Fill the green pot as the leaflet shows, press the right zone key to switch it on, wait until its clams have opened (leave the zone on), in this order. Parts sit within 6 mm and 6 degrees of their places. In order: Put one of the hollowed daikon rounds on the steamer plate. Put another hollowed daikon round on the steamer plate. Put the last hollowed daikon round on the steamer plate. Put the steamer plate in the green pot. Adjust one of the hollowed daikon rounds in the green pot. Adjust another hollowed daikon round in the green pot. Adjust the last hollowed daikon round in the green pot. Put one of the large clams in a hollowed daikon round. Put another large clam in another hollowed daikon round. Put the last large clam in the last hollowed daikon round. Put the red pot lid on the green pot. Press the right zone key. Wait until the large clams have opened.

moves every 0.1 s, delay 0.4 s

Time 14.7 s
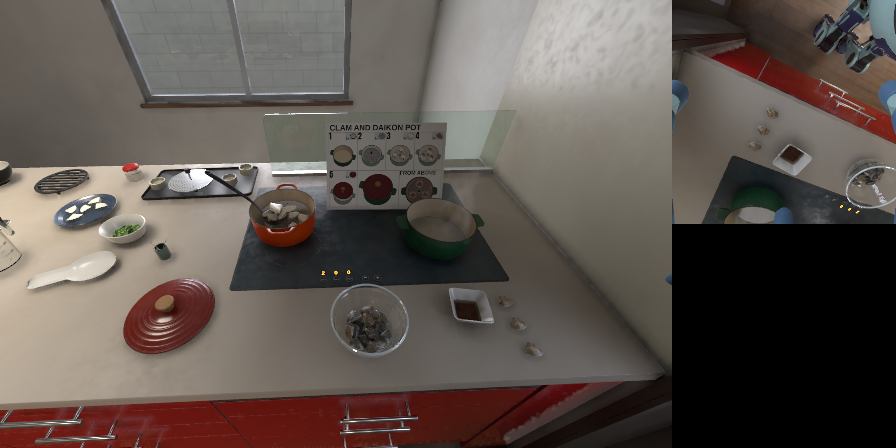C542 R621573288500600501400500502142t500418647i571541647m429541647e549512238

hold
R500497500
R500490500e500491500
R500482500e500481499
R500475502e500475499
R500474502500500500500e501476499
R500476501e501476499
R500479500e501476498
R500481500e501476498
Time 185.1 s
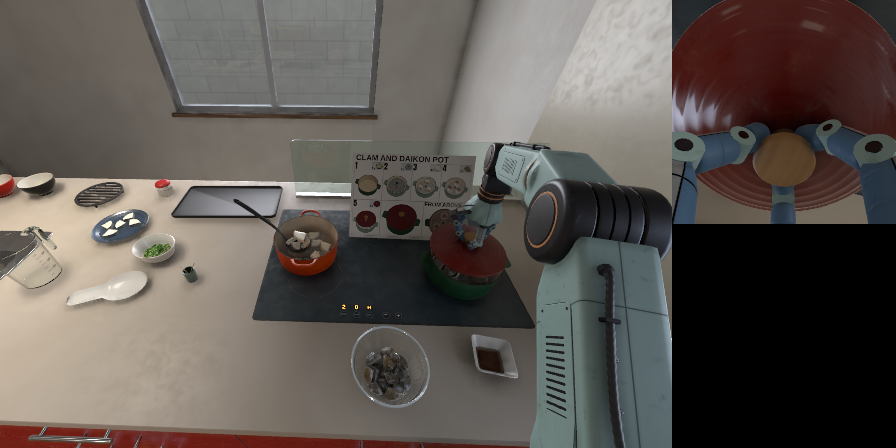C542 R597642391500600499523501597021t500480644i515509643m483509643e573557311

R500503500
hold
hold
R500503500t500511495i491492495m512491493
Rt500499500i499500500m501500500
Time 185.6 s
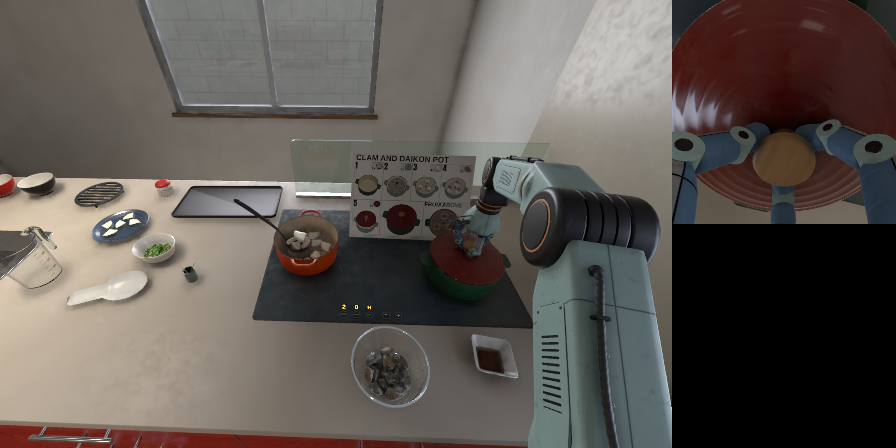C542 R598650392500600500523500597021t500480644i515509643m483509643e574560312

Rt500498500i502501500m498501500
R500502500t500496500i503502500m497502500
R500501499t500489501i512507501m490506501
R500499499t500484502i516509503m486509503
R500498500t500485502i518510503m484510503
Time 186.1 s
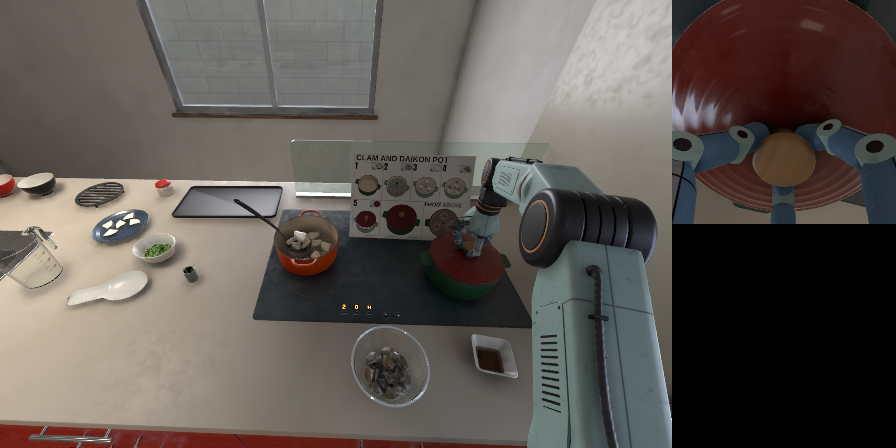C542 R598650392500600500523500597023t500478644i516509643m483509643e575561313

R500497500t500494501i510506502m492506502
R500497500t500500501i502501501m498501501
R500496500
R499489500
R498481499
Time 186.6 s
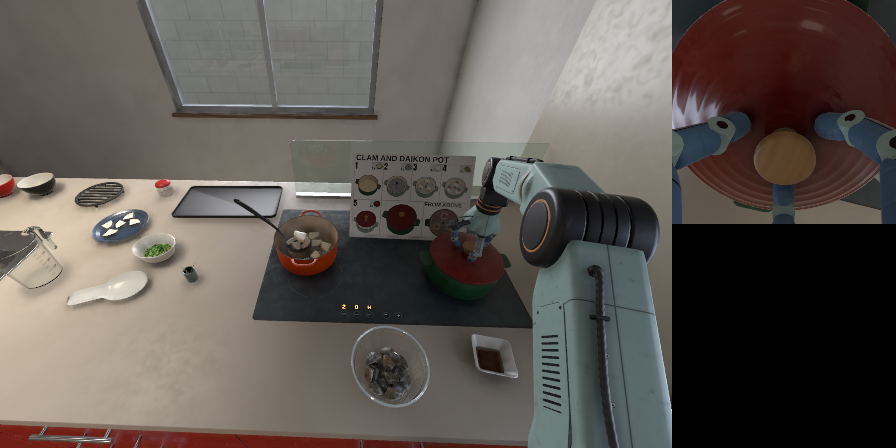C542 R598650392500600500523500597058t500462646i532518646m468518646e575560313

R489475495500501500500
R478474490500503500500t500505500i496498500m504498500
R464482483500504500500
R454494478500505500500t500505500i496498500m505498500
R451501476499506500500t500505500i496498500m504498500
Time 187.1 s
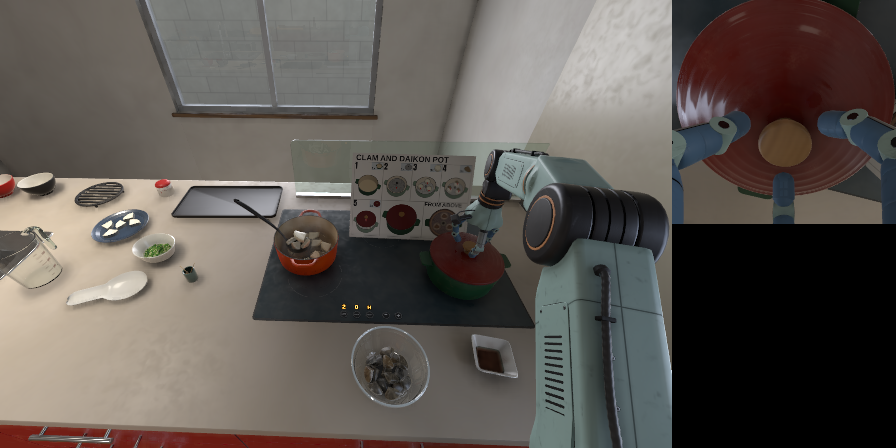C542 R597644391500600500523500597057t500463647i532518646m468518647e574558311

R450504475499506501500t500505500i496498500m504498500
R450508475500505501500t500505500i496498500m504497500
R451512476500505500500t500505500i496498500m504497500
R452518477499505500500t500505500i496498500m504497500
R453523478499505501500t500505500i496497500m504498500
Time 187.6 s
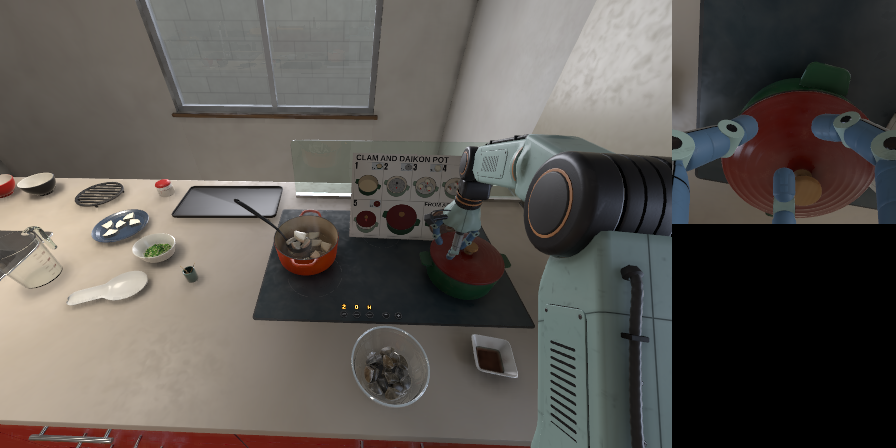C542 R575638381501600500532500595045t500470647i527516646m473516647e564543303

R456526479500505501500t500505500i496497500m505498500
R457528479500505500500t500505500i496497500m505498500
R459528480500504500500t500505500i496498500m504498500
R463525482500504501500t500505500i496498500m504497500
R473518487500503501500t500505500i496498500m504497500
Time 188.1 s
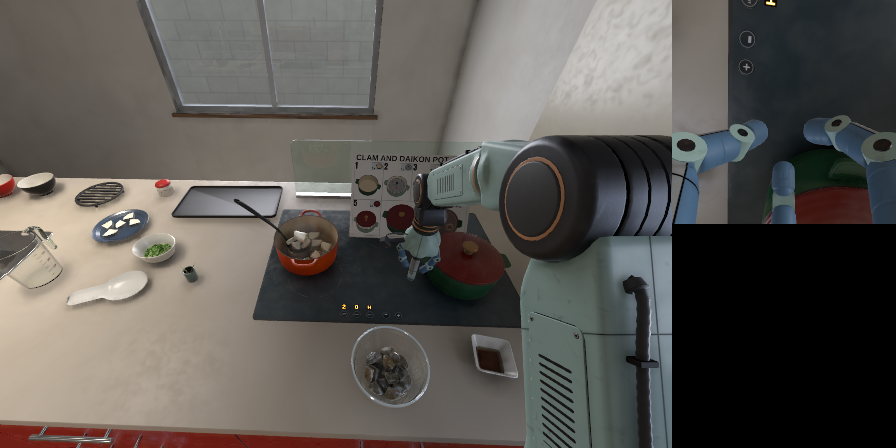C542 R549648368500600500541500591031t500478647i521512646m479512647e552536297

R482513491t500505500i496498500m504497500
R491506496500501500500t500505500i496498500m505497500
Rt500505500i496497500m505498500
Rt500505500i496497500m505497500
Rt500505500i496497500m505497500
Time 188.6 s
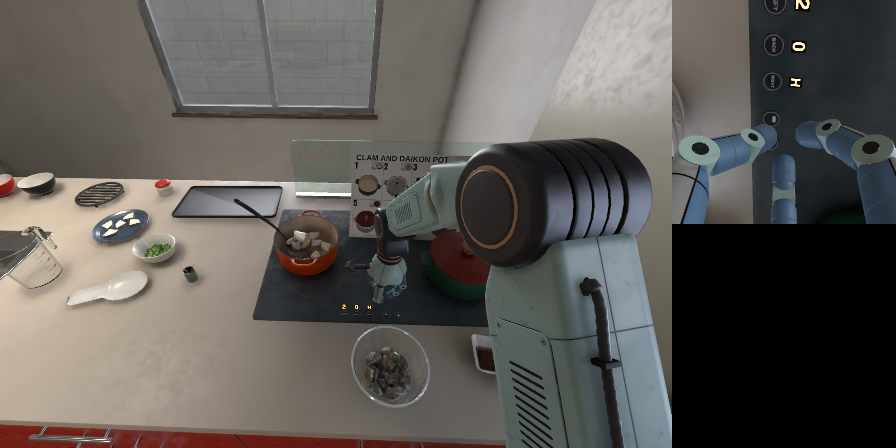C542 R530661359500600500547500588017t500486647i516509647m485508647e543537297

Rt500505500i495498500m505497500
R499503499i495498500m505497500
R494509498i495497500m505497499
R490517496i495497499
R489524495t500506497i495497497m507496496
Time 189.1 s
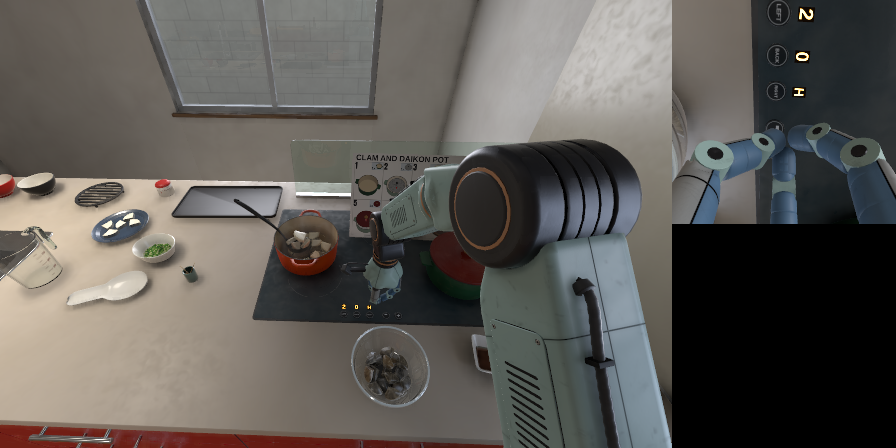C542 R529661358500600500548500588003t500493647i510506647m491505647e541538298

R491527495t500506497
R495523497
R498517499i495497497m507495496
R500512500
R500508501
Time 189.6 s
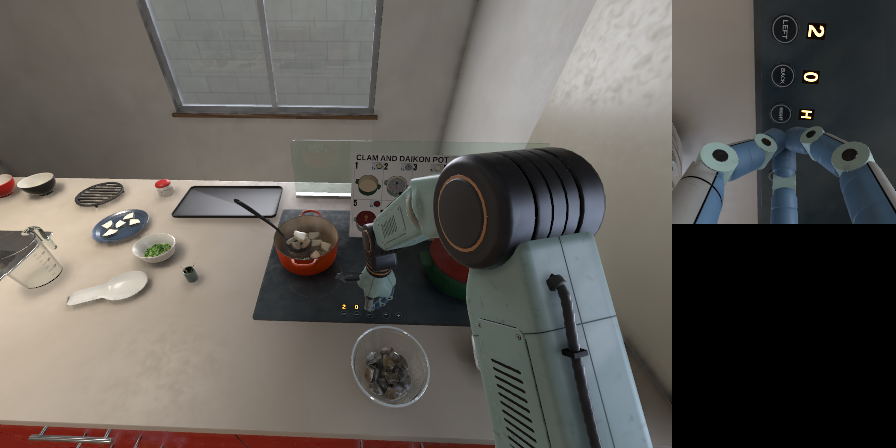C542 R525670357500600500548500588000t500494648i507504648m493504648e539541300

R500505500t500505497m506496496
hold
Rt500504497
hold
R500498500m506497497
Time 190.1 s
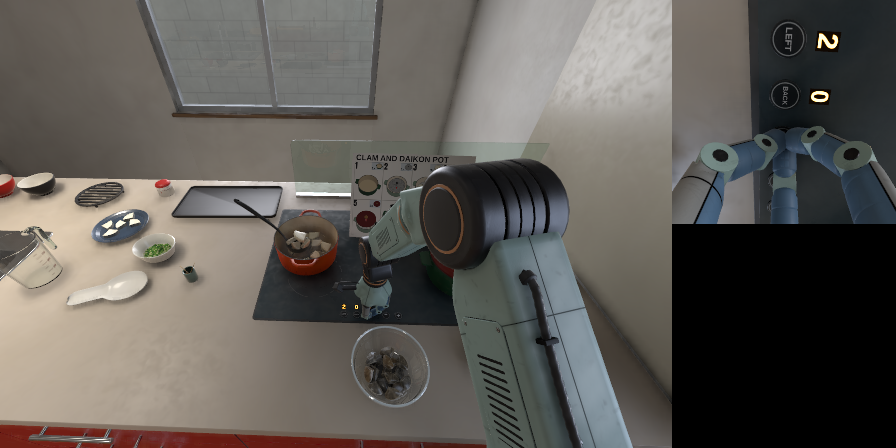C542 R524677356500600500548500588000t500494647i507505647m494504648e537546304

R500490500
R501480499
R504468497t500504498
R507460494500501500500t500502498i496498497m504498497
R512455489500502500500t500492500i505503499m495503499
R516453485500502500500t500478500i516509500m482511500
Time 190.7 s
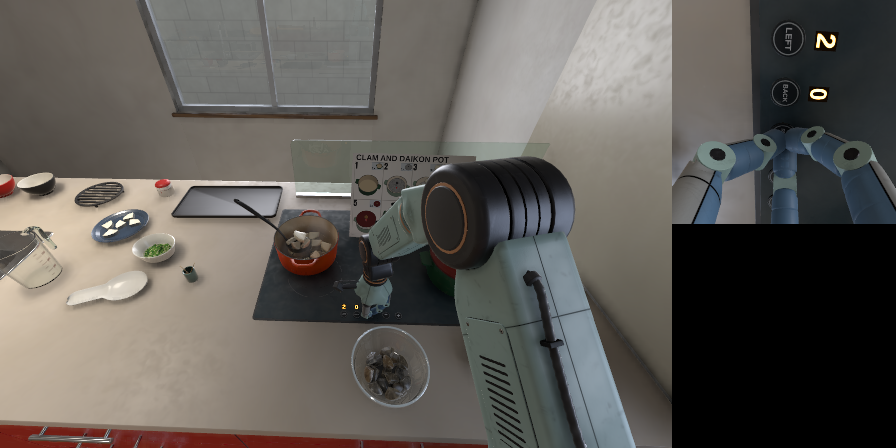C542 R524674356500600500548500588000t500494647i507504647m494505647e537545303

R518453484499503500500t500474500i521512500m477514500
R520454482499503500500t500479500
R524459478499504500500t500490500m489506500
R529466473499504500500
R534475469499505500500m499500500
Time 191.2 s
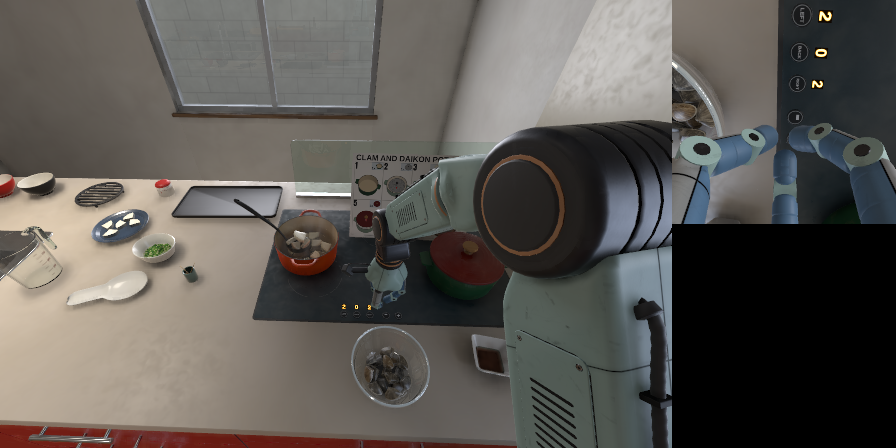C542 R530651351500600501550499587020t500481647i515509646m485510647e543531290

R537484466500506500500
R538492465500505499500t500501500m500499500
R540497464499505499500
R540500464499506500500
R539501464499506500500
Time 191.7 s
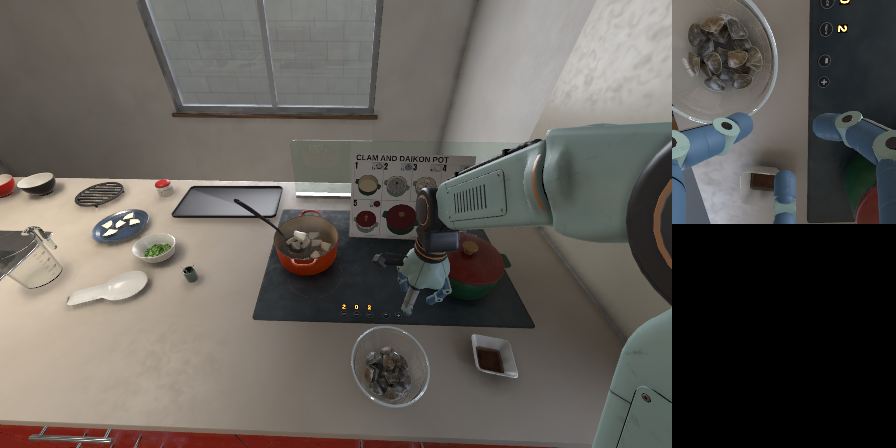C542 R545633337499600501557500582051t500466647i528517646m471518647e551518270

R536500467499505499500
R531500472499505499500
R523501480
R514501488499502499500
R506501495
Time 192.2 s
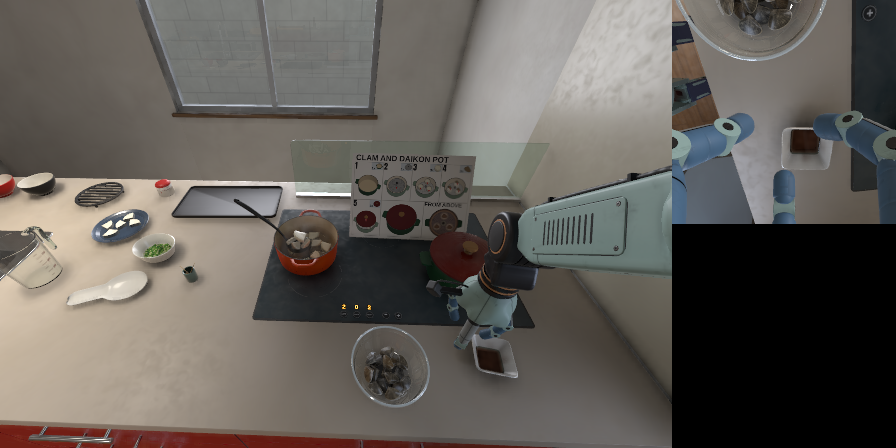C542 R567631317499600501565500576051t500467647i529517646m471517647e555513253

hold
R500500500
hold
hold
hold
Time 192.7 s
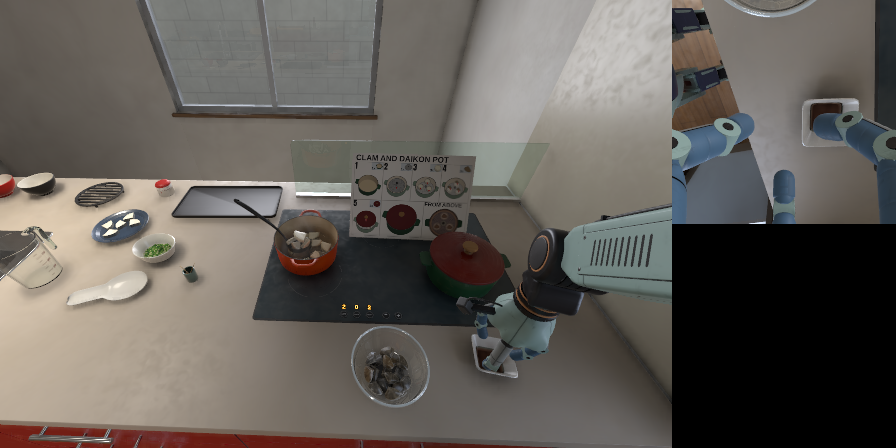C542 R575632309500600500569500573051t500467647i529517646m471517647e555512247

hold
hold
hold
hold
hold
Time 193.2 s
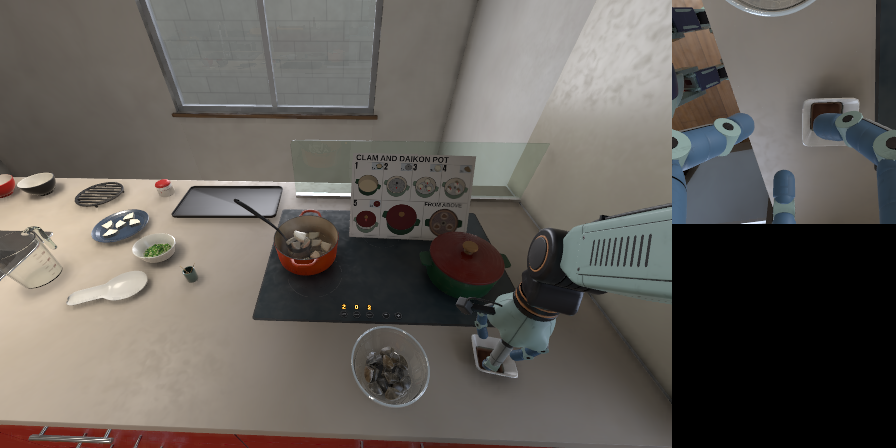C542 R575632309500600500569500573051t500467647i529517646m471517647e555512247

hold
hold
hold
hold
hold
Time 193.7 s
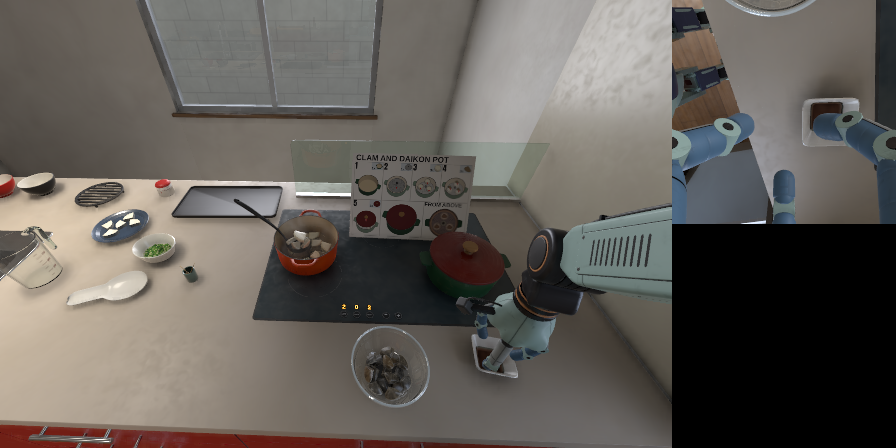C542 R575632309500600500569500573051t500467647i529517646m471517647e555512247

hold
hold
hold
hold
hold
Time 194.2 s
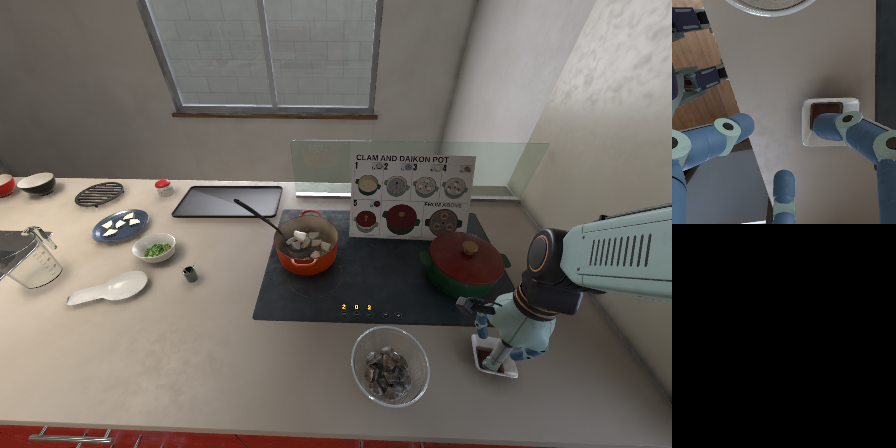C542 R575632309500600500569500573051t500467647i529517646m471517647e555512247

hold
hold
hold
hold
hold
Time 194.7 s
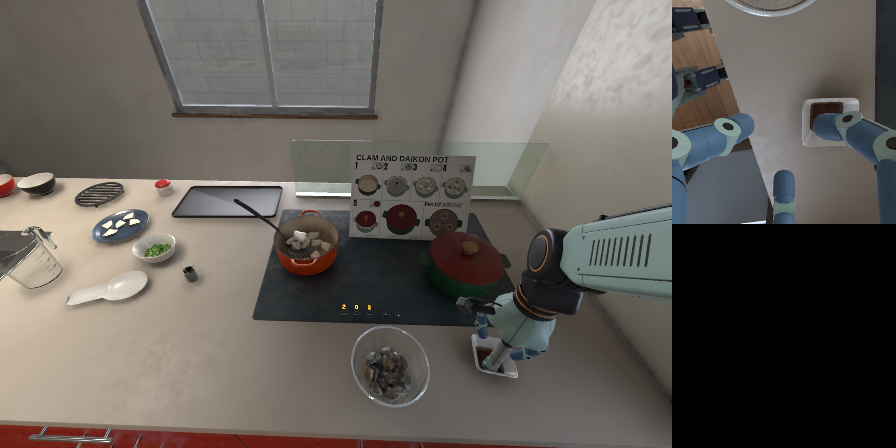C542 R575632309500600500569500573051t500467647i529517646m471517647e555512247

hold
hold
hold
hold
hold
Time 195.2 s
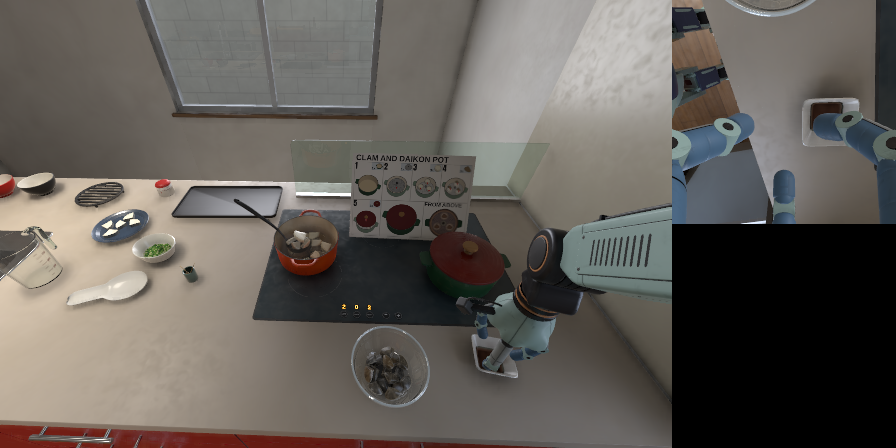C542 R575632309500600500569500573051t500467647i529517646m471517647e555512247

hold
hold
hold
hold
hold
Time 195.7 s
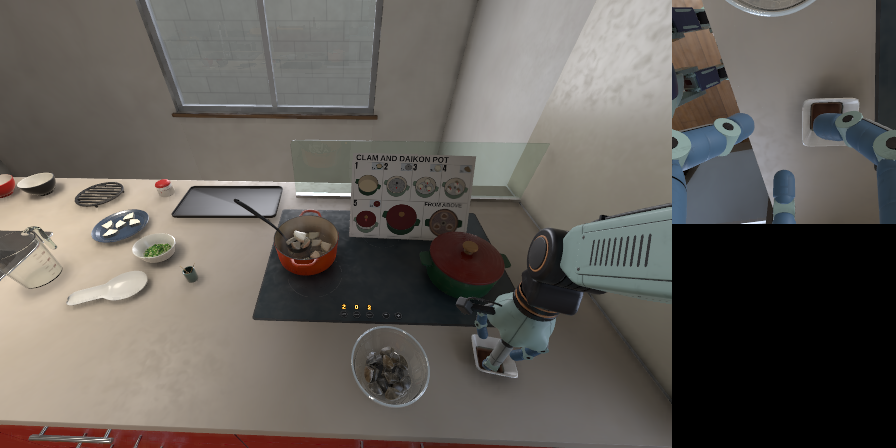C542 R575632309500600500569500573051t500467647i529517646m471517647e555512247

hold
hold
hold
hold
hold
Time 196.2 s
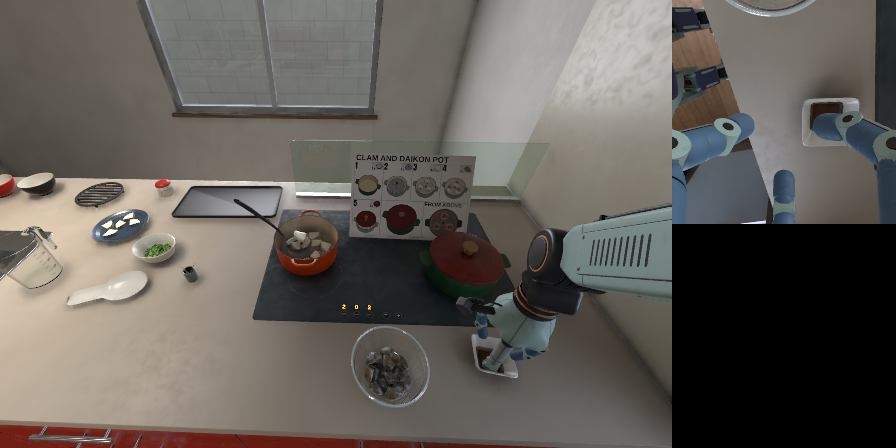C542 R575632309500600500569500573051t500467647i529517646m471517647e555512247

hold
hold
hold
hold
hold
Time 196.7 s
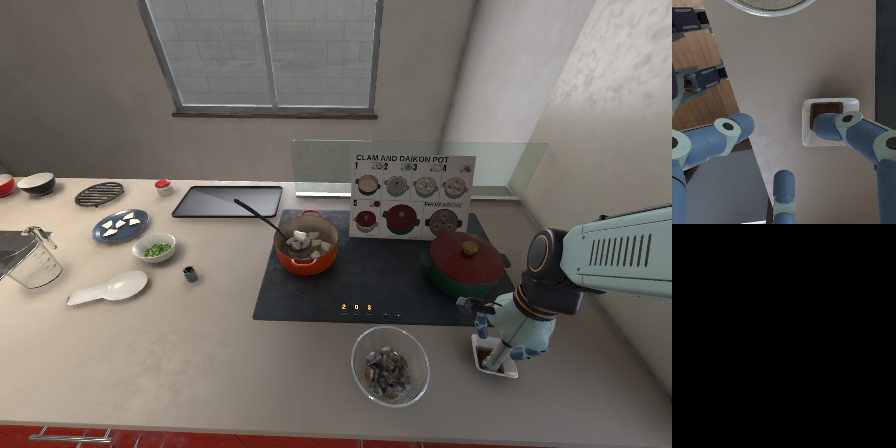C542 R575632309500600500569500573051t500467647i529517646m471517647e555512247

hold
hold
hold
hold
hold
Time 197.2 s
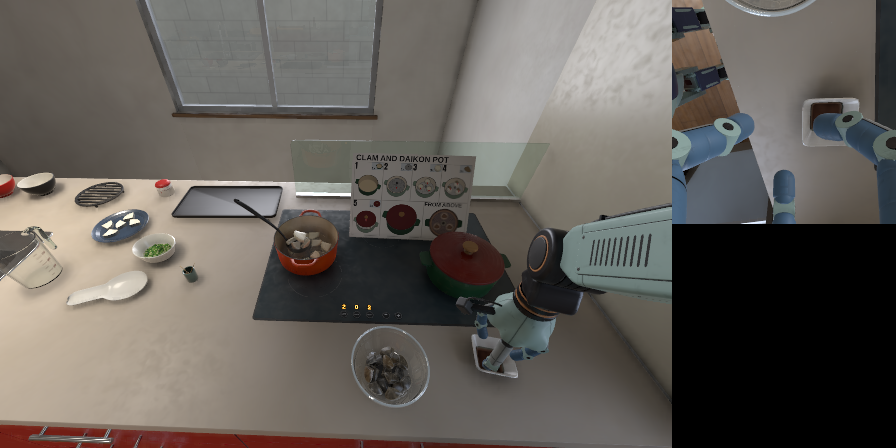C542 R575632309500600500569500573051t500467647i529517646m471517647e555512247

hold
hold
hold
hold
hold
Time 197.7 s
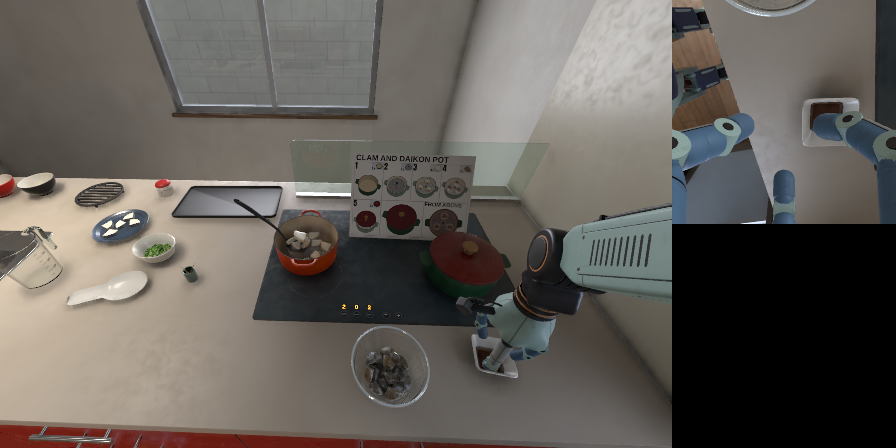C542 R575632309500600500569500573051t500467647i529517646m471517647e555512247

hold
hold
hold
hold
hold
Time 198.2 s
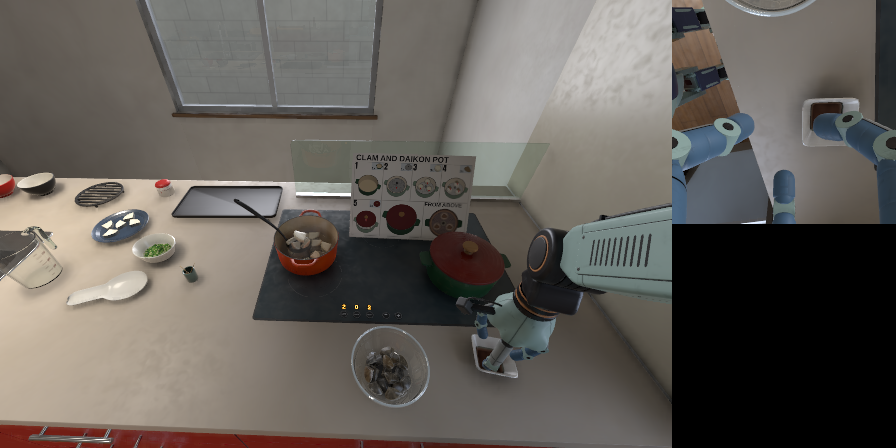C542 R575632309500600500569500573051t500467647i529517646m471517647e555512247

hold
hold
hold
hold
hold
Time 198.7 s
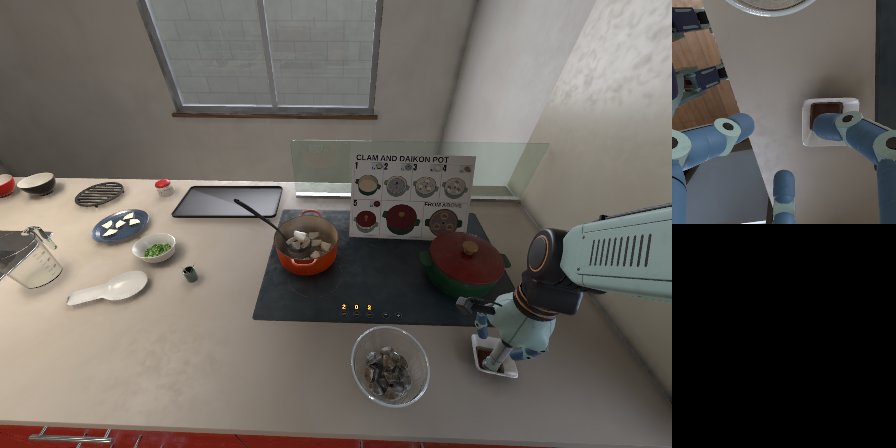C542 R575632309500600500569500573051t500467647i529517646m471517647e555512247

hold
hold
hold
hold
hold
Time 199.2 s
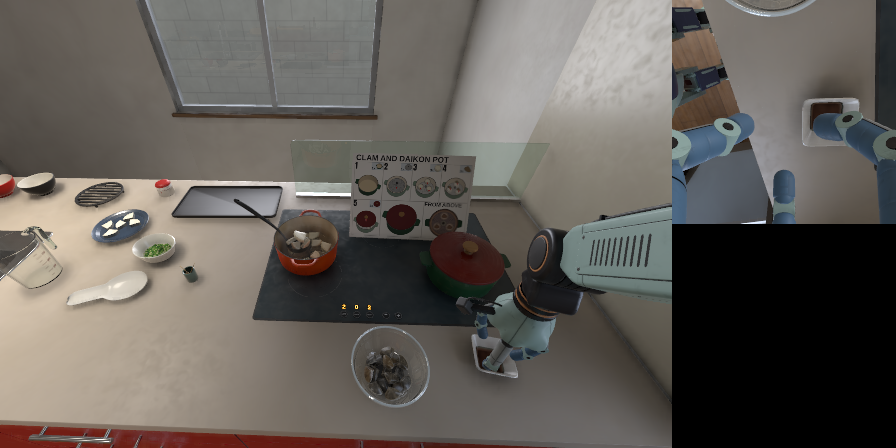C542 R575632309500600500569500573051t500467647i529517646m471517647e555512247

hold
hold
hold
hold
hold
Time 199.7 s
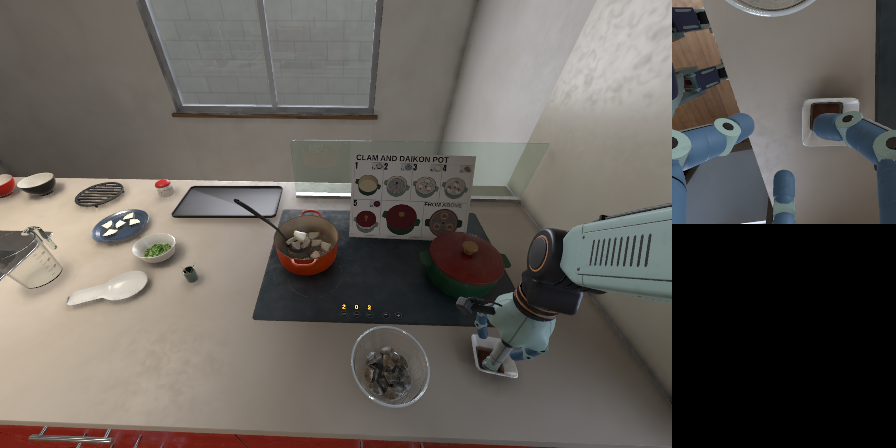C542 R575632309500600500569500573051t500467647i529517646m471517647e555512247

hold
hold
hold
hold
hold
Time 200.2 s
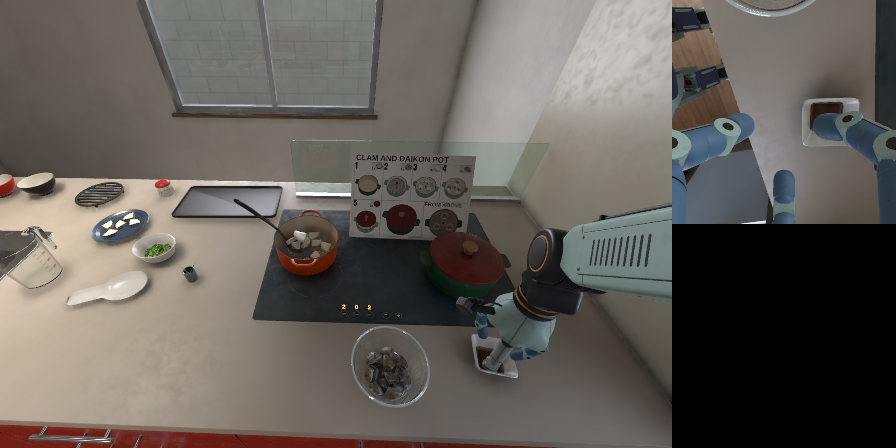C542 R575632309500600500569500573051t500467647i529517646m471517647e555512247

hold
hold
hold
hold
hold
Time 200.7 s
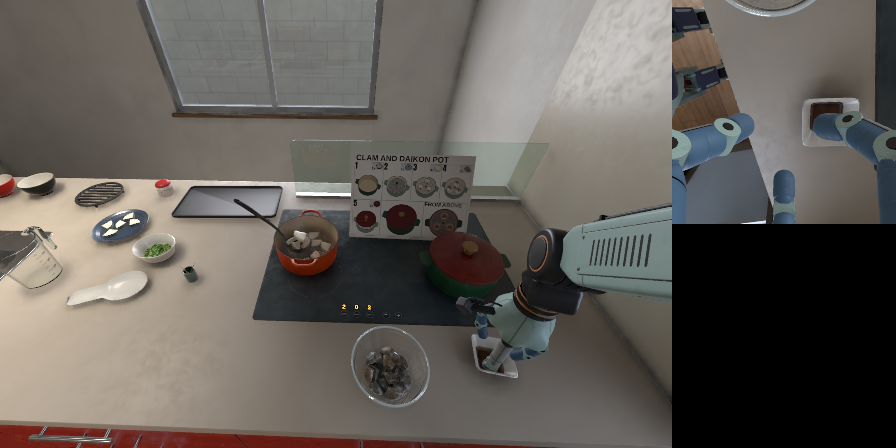C542 R575632309500600500569500573051t500467647i529517646m471517647e555512247

hold
hold
hold
hold
hold
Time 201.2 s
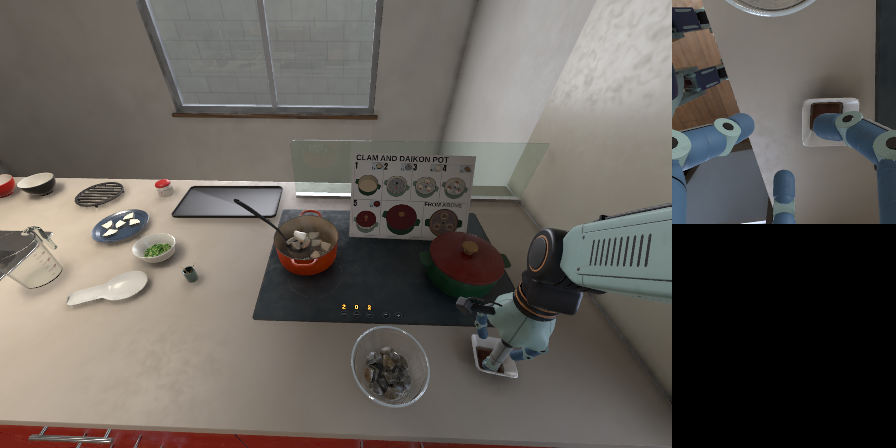C542 R575632309500600500569500573051t500467647i529517646m471517647e555512247

hold
hold
hold
hold
hold
